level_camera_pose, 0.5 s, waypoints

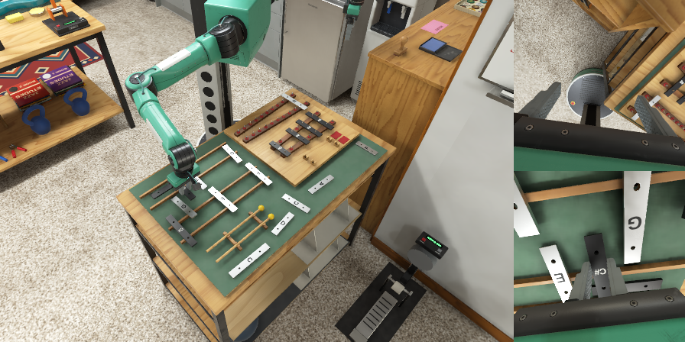R -270 1022 792, -13 99 11, -69 -1 -73, 23. L 408 744 1458, 0 100 0, -33 0 -94, 110. Base. Camera 1054, 0 76 65, 100 0 0
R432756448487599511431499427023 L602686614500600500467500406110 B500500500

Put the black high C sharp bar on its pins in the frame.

R436743450487599510439500421013
